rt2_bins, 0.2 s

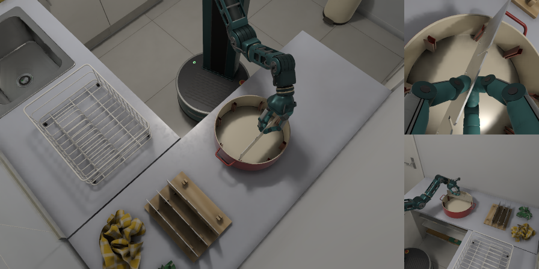R 553 467 142, 57 -15 -81, -26 -96 -1, 0, tips 0 -9 152, 5 3 151, -5 3 151. Base. Camera 1039 472 1115, -34 -19 -92, -46 89 -1

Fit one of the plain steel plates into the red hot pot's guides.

0 128 129 122 128 128 128 196 128 128 128 128 128 128 128 128 128 128 128 128
